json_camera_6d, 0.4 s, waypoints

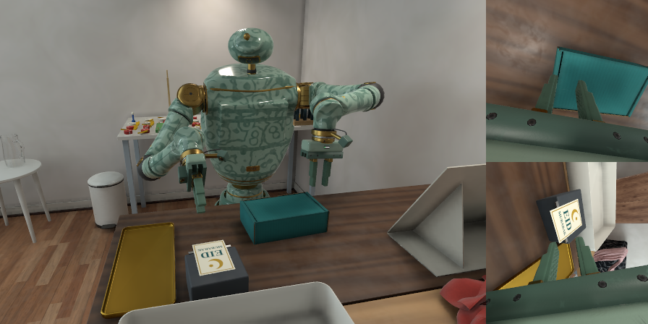R -105 107 794, 23 80 -55, 17 -59 -79, 27. L 221 58 926, -5 98 21, -96 1 -27, 29. Base. Camera 518, 0 -94 -34
{"right": {"position": [-0.105, 0.107, 0.794], "rotation": [0.960, -0.089, 0.267, 0.166, -0.587, -0.793], "gripper": 0.027}, "left": {"position": [0.221, 0.058, 0.926], "rotation": [0.270, 0.216, -0.938, -0.962, 0.012, -0.273], "gripper": 0.029}, "base": [0.000, 0.000, 0.000]}

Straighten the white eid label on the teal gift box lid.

{"right": {"position": [-0.092, 0.172, 0.787], "rotation": [0.961, -0.086, 0.263, 0.051, -0.879, -0.475], "gripper": 0.027}, "left": {"position": [0.221, 0.058, 0.926], "rotation": [0.270, 0.216, -0.938, -0.962, 0.012, -0.274], "gripper": 0.029}, "base": [0.000, 0.000, 0.000]}
